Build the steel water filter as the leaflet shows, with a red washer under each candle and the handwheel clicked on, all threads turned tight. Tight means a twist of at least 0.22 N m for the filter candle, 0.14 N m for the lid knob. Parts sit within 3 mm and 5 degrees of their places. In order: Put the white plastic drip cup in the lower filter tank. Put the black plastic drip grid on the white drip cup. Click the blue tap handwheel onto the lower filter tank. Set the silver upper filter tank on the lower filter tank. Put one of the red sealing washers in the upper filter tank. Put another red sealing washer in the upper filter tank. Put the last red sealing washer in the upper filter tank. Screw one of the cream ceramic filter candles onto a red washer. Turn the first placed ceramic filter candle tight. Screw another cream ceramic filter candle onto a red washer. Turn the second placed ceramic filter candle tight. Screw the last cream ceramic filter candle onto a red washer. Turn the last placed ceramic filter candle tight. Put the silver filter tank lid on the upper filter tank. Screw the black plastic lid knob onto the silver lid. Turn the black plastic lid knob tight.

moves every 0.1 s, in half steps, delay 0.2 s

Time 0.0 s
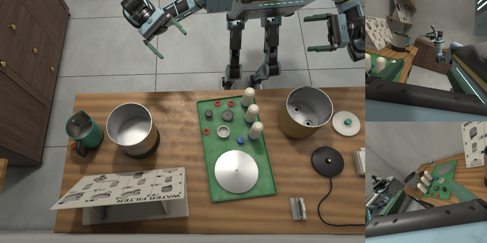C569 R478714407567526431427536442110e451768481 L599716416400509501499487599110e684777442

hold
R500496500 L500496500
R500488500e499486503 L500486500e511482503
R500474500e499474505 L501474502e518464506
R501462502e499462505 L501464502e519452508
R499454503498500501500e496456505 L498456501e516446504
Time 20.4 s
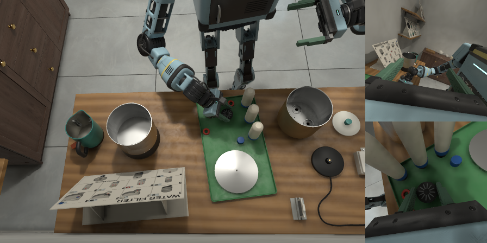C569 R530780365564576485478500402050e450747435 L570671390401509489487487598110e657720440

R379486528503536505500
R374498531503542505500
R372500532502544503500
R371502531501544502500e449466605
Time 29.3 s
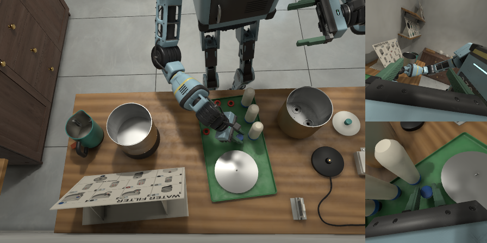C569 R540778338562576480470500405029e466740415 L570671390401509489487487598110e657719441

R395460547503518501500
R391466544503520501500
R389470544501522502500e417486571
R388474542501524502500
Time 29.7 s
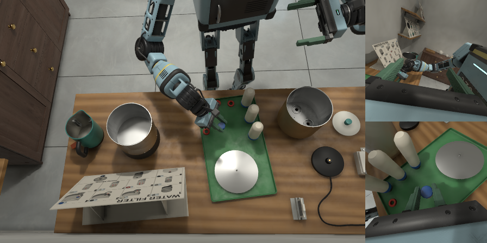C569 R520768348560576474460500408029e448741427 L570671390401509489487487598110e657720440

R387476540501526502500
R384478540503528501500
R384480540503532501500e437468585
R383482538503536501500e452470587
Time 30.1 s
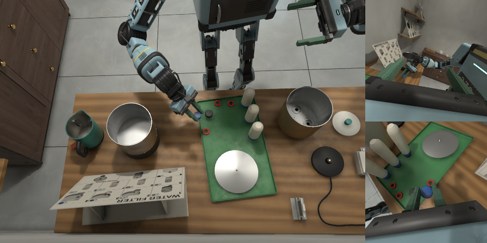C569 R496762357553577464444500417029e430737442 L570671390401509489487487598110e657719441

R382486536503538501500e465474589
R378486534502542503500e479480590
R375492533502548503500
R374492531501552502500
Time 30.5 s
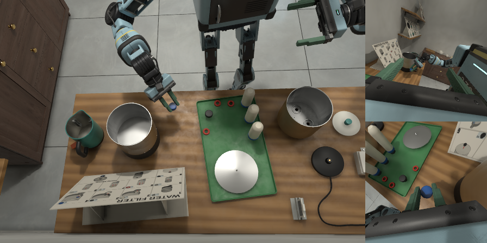C569 R471757365543577453425501434029e418730461 L570671390401509489487487598110e657719440

R377498532498554501500
R382498529496552500500
R407500524495542499500
R435502516496530498500
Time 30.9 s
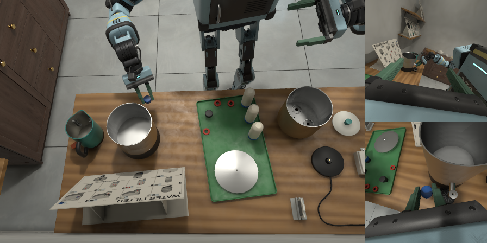C569 R445755372523577441407500464029e419729479 L570671390401509489487487598110e657720441

R465502507498516501500
R487502501500506500500
R500502500500502500500
hold
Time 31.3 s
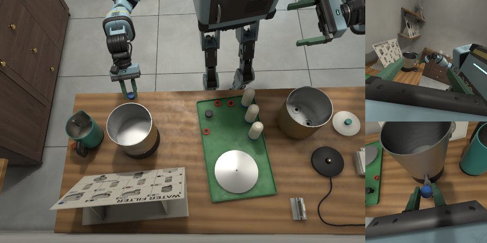C569 R431755375509575435401500486029e423731487 L570671390401509489487487598110e657720441

R500500500
hold
hold
hold
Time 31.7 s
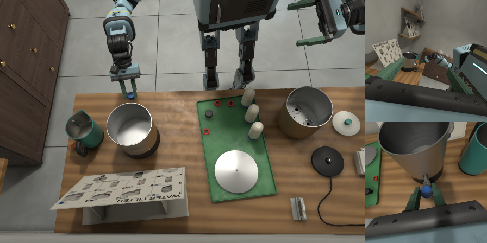C569 R431755376508575435401500487029e424731487 L570671390401509489487487598110e657719441

R503500482
R504500465
R503502463
R502504473
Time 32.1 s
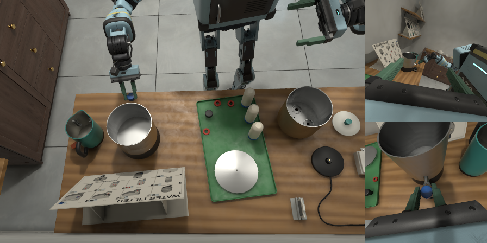C569 R431755374509575435401500487029e423732486 L570671390401509489487487598110e657719441

R501504486
hold
hold
hold
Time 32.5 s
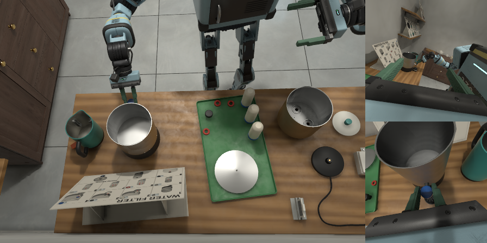C569 R431756368508576435401500487029e422732479 L570671390401509489487487598110e657719441

hold
R501504502
R501508502
R500510500
R500510500
R500510500
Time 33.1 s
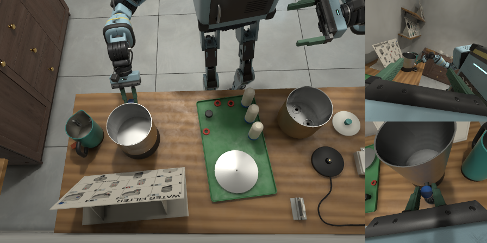C569 R431757368508575435401500487029e422732480 L570671390401509489487487598110e657719441

R500510500
R500512500
R501512502
R501516502
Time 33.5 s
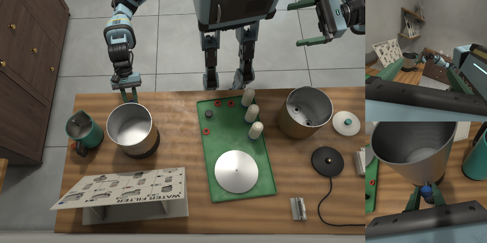C569 R431759368508575435401500487029e423733480 L570671390401509489487487598110e657719441

R501520502
R499500498500500500500
R500500500502500499500
hold
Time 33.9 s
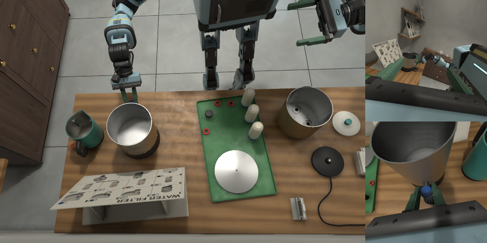C569 R431759368508574434401499487029e423733481 L570671390401509489487487598110e657719441

hold
hold
hold
R500500500502500499500
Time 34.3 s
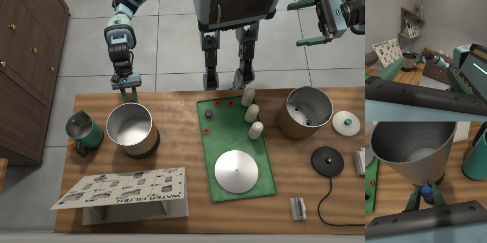C569 R431759368508575434401500487029e423733481 L570671390401509489487487598110e657720440

R500500500502500499511
hold
hold
hold
hold
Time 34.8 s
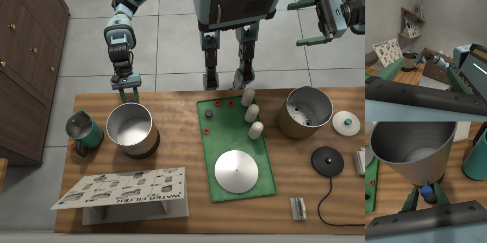C569 R431759368508575435401500487040e423733480 L570671390401509489487487598110e657719441

hold
R500480519 L517490509
R500460535501498502500 L536482521
R518454534504488502500 L554480531
R541458517505478501500 L563486535
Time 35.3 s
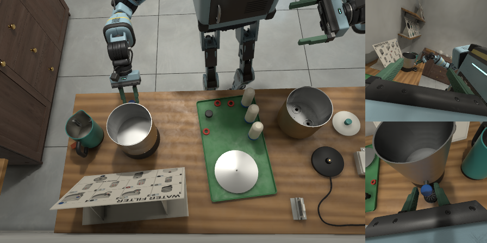C569 R431756371509575435401500487040e423733481 L572669391401509489487487598110e658719441

R575468492508464502500 L566492535
R605480472510450501500 L566500535
R620486463507442500500 L566508535
R623486463505442501500 L563514535
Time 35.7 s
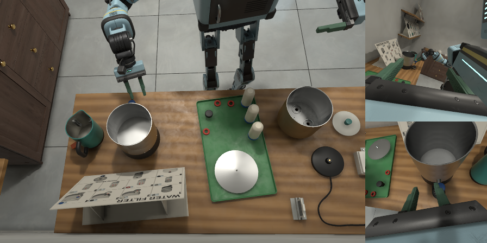C569 R443748372520578441406500467040e418727480 L586667399401509488487487598110e665718450

R622488471502446503500 L550518528
R618492475499450505500e497480399 L535518519
R615498482498452508500e520504402 L518512510
R616500486498454513497e546528402
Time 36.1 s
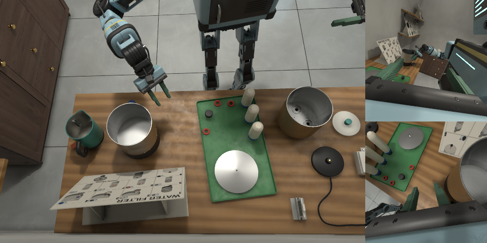C569 R466746366538581455424500435040e411720458 L597669405401509488487487598110e670719462

R619504489498456515497e564540401
R623502491498456515500e577536400 L500500500
R625508495499454517500e586530402
R625502495496452516500e594522404
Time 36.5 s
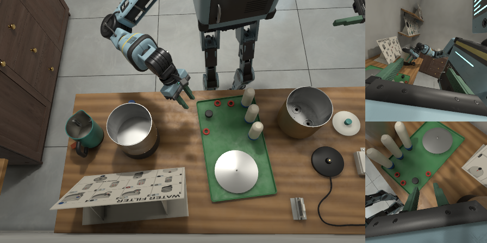C569 R494746363543585470454492412037e419724437 L599671406401509489488487598110e671720465

R625504497494448518500e600514410
R623504496492446519500e604502416
R623500496491442520500e609488421
R623500498490436522500e612478426
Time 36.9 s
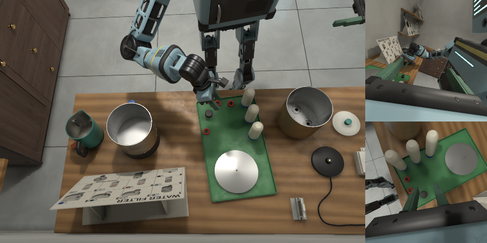C569 R517748362541590482485487402037e440729416 L599671406401509489488487598110e671720464

R619500500488432523500e615470431
R617496500487428524500e615460440
R615496501485424525500e621450448
R613494502486418527500e627440459
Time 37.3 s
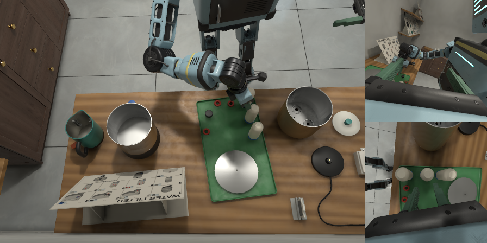C569 R544748362531595493534482408037e464724400 L599671406401509489488487598110e671720465

R611494503489414528500e633432469
R610492504491412528500e640426484
R591494504496424524500e624434500
R565494503497442518500
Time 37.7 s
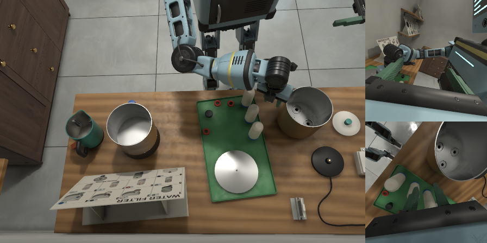C569 R571747362511599499588489453037e492712391 L599671406401509489488487598110e671720465

R536496502499466510500
R514498501499486503500
hold
R499500498
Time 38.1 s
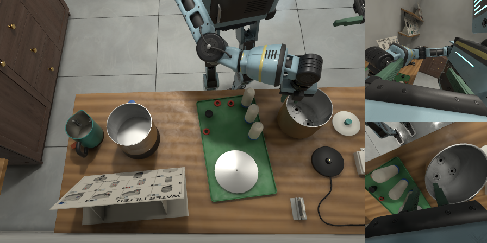C569 R583745363499600500599501488037e513700392 L599671406401509489488487598110e671720465

hold
hold
hold
R495524496
R492548491503502501500
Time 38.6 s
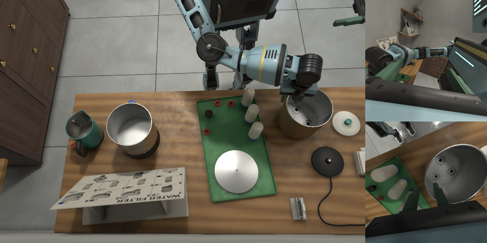C569 R583745362500600499599500488037e513700392 L599671406401509489488487598110e671720465

R493558492
R501554497
R500552500
R501546502
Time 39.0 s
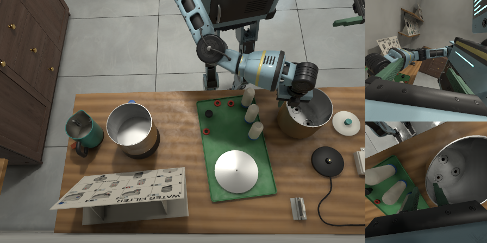C569 R582755361500600501599501488037e513703393 L599671406401509489487487598110e671720465

R500526500
R500508500
hold
R500500500500500500463
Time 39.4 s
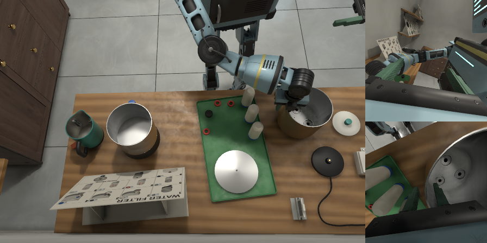C569 R582763361499600501599501488037e514706395 L599671406401509489487487598110e671720465

hold
hold
hold
hold
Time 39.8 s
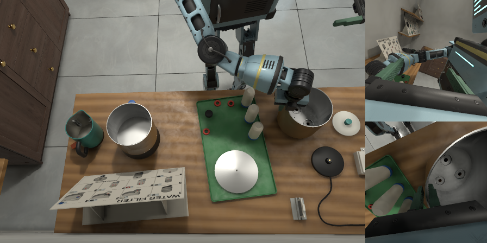C569 R582763361500600500599500488007e514706395 L599671406401509489487487598110e671720465

hold
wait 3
R501500502e492486491
R501502502e491472485
Re492466484
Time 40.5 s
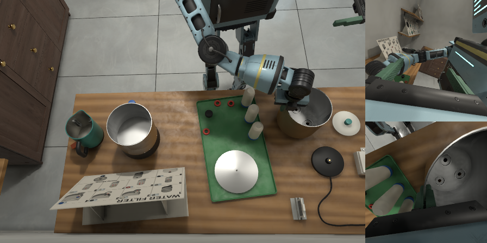C569 R582763361499600501599501488003e514706395 L599671406401509489488487598110e671720465

Re493466485
R499504503e494466487
R499504503500498500500e497466488
Re501466490
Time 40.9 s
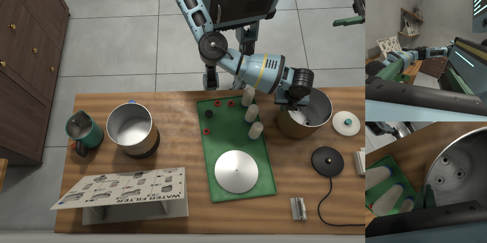C569 R582762361499600500599501487003e513699392 L599671406401509489488487598110e671720465

R499506503e502468492
Re502478496
hold
hold
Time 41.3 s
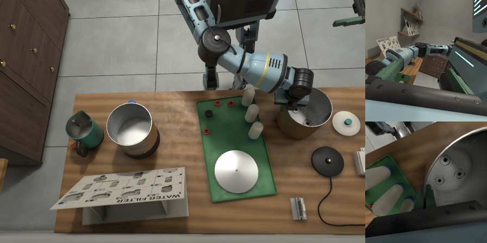C569 R582762361500600500599500488003e513691390 L599671406401509489488487598110e671720465

R496480505501500502500
R490452503501504502500
R482420497500516500500
R468402494500530496500
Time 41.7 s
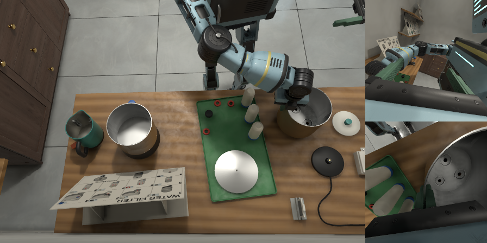C569 R582761361498600501599502487003e513689389 L599671406401509489488487598110e671720465

R460400492500538496500
R457402491501540497500
R457404491499542498500
R454406490499542498500
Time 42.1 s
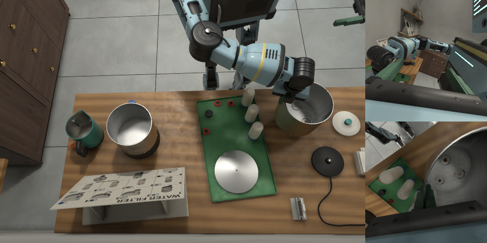C569 R576743360498600501595502469003e505679385 L599671406401509489487487598110e671720465

R449410489498544497500
R442416488498548497500
R430426488499554498500
R422436486499556498500
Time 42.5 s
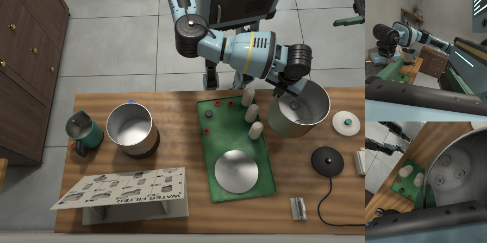C569 R565724359498600502580502440003e494669383 L599671406401509489488487598110e671720465

R415450486497558499500
R407460486497558499500
R403474486497558499500
R400484485497558499500
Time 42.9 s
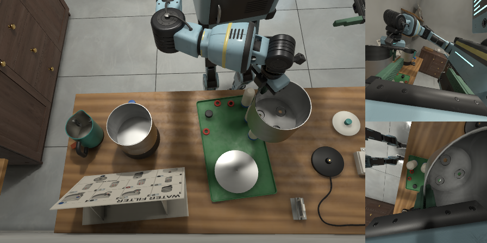C569 R549710356499600502549502413003e478662382 L599671406401509489488487598110e671720465

R400492485497558499500
R400496485497558499500e413494527
R401498487497558499500e418494531
R401496487496556500500
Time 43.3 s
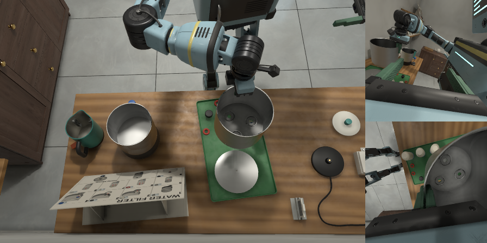C569 R527707353500600502507502400003e459660385 L599671406401509489488487598110e671720465

R400496485497556502500
R400496485498556501500
R400496485498556501500
R400496485497554502500
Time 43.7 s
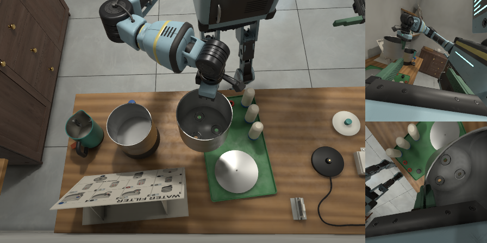C569 R506707351501600501464502407003e442660392 L599671406401509489487487598110e671720465

R399498488497554502500
R399496488497552502500
R398496486498548501500e455500539
R397496485499546503500e460500538
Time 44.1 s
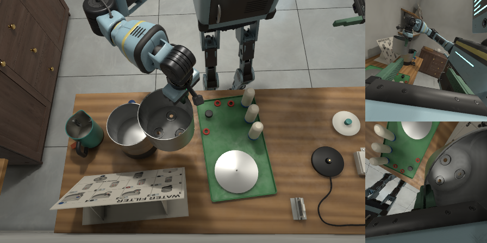C569 R484707348502600501429502429003e429662400 L599671406401509489487487598110e671720465

R388496485498550504500e463504539
R380494486498552504500e465506540
R374496485499548503500e471506534
R381500485499544503500e478506525
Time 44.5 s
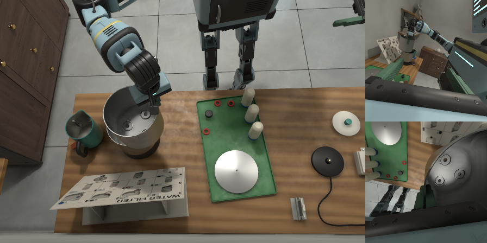C569 R464707345502600501411503455003e420664409 L599671406401509489487487598110e671720464

R407498489498534504500e484506519
R437494492498522504500e491502512
R470494497499510503500e498500504
Re502498499
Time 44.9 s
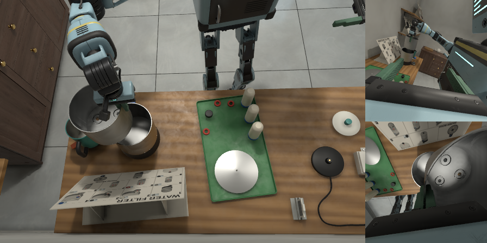C569 R438707342503600500401503490003e414665415 L599671406401509489487487598110e671720464

R500496500
hold
R500500500500500504500
hold
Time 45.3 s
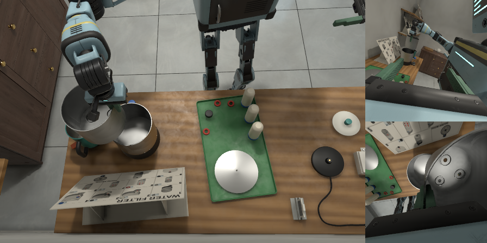C569 R432707342503600499400503496003e414665416 L599671406401509489487487598110e671720465

R501494502500500504500
hold
R500496500
hold
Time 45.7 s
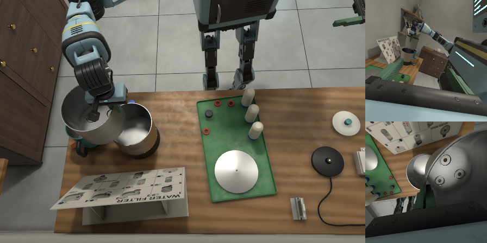C569 R432707342502600500400502497003e414665415 L599671406401509489488487598110e671720465

R504498500
R522498501499500505500
R542498503
R554500505
R560502506
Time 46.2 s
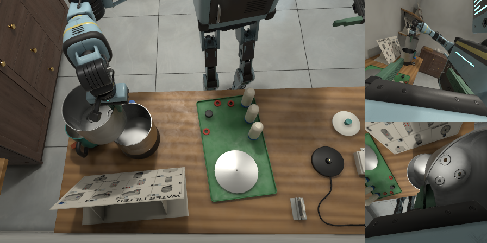C569 R434707342501600499400501497003e415665415 L599671406401509489488487598110e671720465

R561500505500500504500
R559500504
R549506503
R534512503
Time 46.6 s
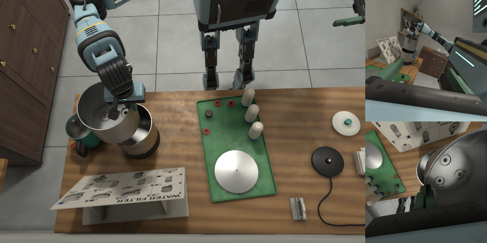C569 R447708343500600499400500497003e417665412 L599671406401509489488487598110e671720465

R517516501e504498495
R505516501e500498500
R501508502e498500501
hold
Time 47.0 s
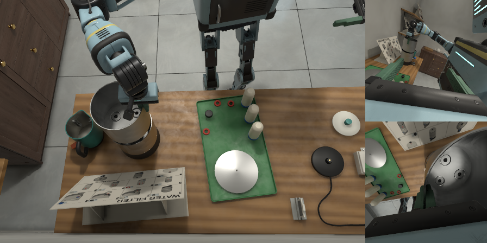C569 R455711343500600499400500497003e419665410 L599671406401509489488487598110e671720465

hold
hold
hold
hold
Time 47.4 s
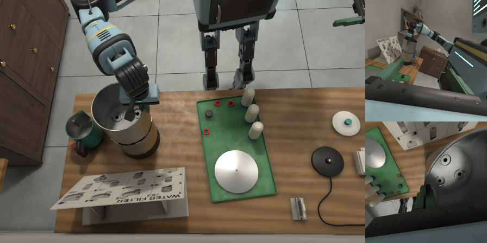C569 R455712343500600499400500497003e418665410 L599671406401509489488487598110e671720464

R500500500
R500504500
R500506500
R500506500
R498508501
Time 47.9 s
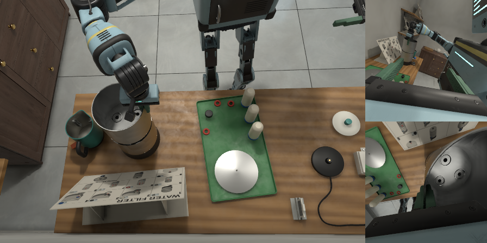C569 R455713343500600499400500497003e418666410 L599671406401509489487487598110e671720464

R499508503
R501508502
R500506500
R500506500
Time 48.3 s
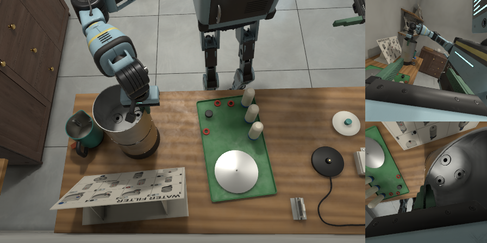C569 R455715343500600499400500497003e418666410 L599671406401509489488487598110e671720464

R498508501
R500496500
hold
hold
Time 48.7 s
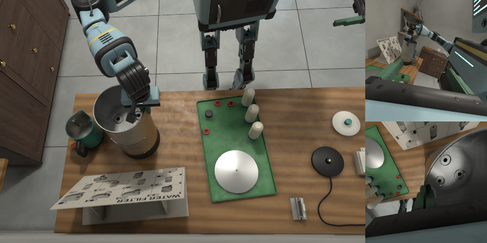C569 R455716343500600499400500497003e418667410 L599671406401509489488487598110e671720464

hold
hold
hold
R498500501500500500528
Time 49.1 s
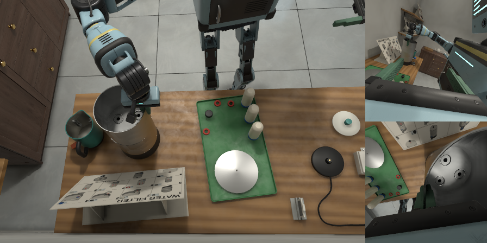C569 R455716343500600499400500497003e418667410 L599671406401509489488487598110e671720464

hold
R498500501499502503500
hold
hold
